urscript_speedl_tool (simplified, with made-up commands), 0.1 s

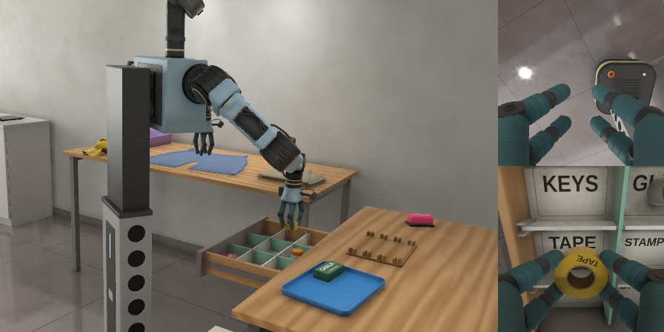R 175 584 1732, 0 100 0, -49 0 -87, 33, tips 19 -24 131, 19 25 130, -19 25 131, -19 -25 131. L -174 420 2134, 0 100 0, 50 0 -87, 20, tips 19 18 131, 19 -18 131, -19 -18 131, -19 18 131. Base. Camera 1411, 1 22 98, 100 -5 0

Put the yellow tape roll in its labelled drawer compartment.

right: speedl(in_tool([-0.003, -0.007, 0.001, 0.00, 0.00, 0.00]), a=5)
right: rq_move(212)
right: set_thumb([0.000, 0.000, 0.000])
right: set_index([0.000, 0.000, 0.000])
right: set_middle([0.000, 0.000, 0.000])
right: set_ring([0.000, 0.000, 0.000])
left: speedl(in_tool([0.000, 0.000, 0.000, 0.00, 0.00, 0.00]), a=5)
left: rq_move(209)
left: set_thumb([0.000, 0.000, 0.000])
left: set_index([0.000, 0.000, 0.000])
left: set_middle([0.000, 0.000, 0.000])
left: set_ring([0.000, 0.000, 0.000])
set_base([0.000, 0.000, 0.00])
